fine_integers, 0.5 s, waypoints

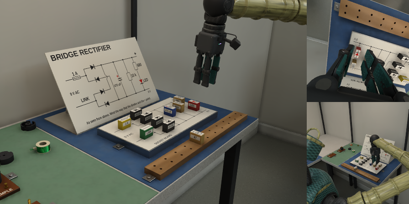R 696 -101 115, 10 0 -100, 8 100 0, 29. Camera 273 792 410, 53 -77 -36, -82 -58 2
69596,-10148,11481,1202,30415,-11,2906

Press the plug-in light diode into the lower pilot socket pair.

61111,-10811,16656,1111,28263,-228,2908
